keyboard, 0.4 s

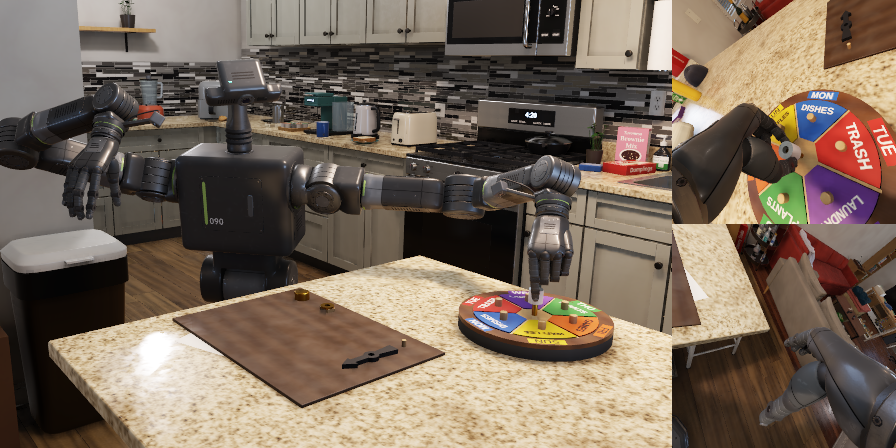R -464 291 1329, 0 100 0, -20 0 -98, 96, tips 15 -12 123, 21 106 124, 4 106 125, -13 107 122, -28 104 102. L 372 406 1178, 0 100 0, 32 -1 95, 11, tips 15 -27 124, 16 -62 126, 7 -45 62, -10 -42 56, -22 -42 51. Base. Camera 484, 0 23 97, 100 -1 0

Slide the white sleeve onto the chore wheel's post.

L> f9 x11
